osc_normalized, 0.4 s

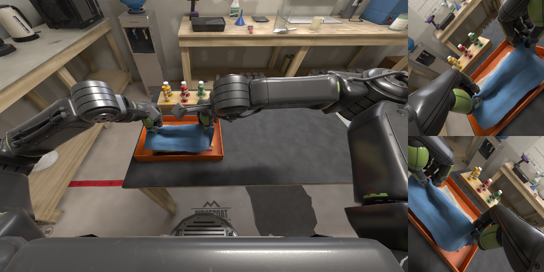R 412 -1 140, 0 1 -100, 95 32 0, 0, tips 16 44 122, 22 55 125, 4 54 124, -13 50 122, -27 52 110. L 410 167 133, 1 -1 -100, -97 23 -1, 0, tips 16 -41 123, 22 -55 126, 4 -52 125, -13 -47 122, -28 -50 109. Base. Head 0 52. Camera 97 1 495, 61 0 -79, 0 -100 0

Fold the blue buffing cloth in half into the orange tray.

[0.131, -0.002, -0.083, 0.012, 0.053, 0.001, 0.99, 0.000, 0.000, 0.000, 0.000, 0.000, 0.000, 0.000, 0.000, 0.000, 0.000, 0.000, 0.000, 0.000, 0.000, 0.000, 0.120, 0.003, -0.088, -0.002, 0.055, -0.013, 1.00, 0.000, 0.000, 0.000, 0.000, 0.000, 0.000, 0.000, 0.000, 0.000, 0.000, 0.000, 0.000, 0.002, 0.010, 0.000, 0.000, 0.000, 0.000, 0.000, 0.000]
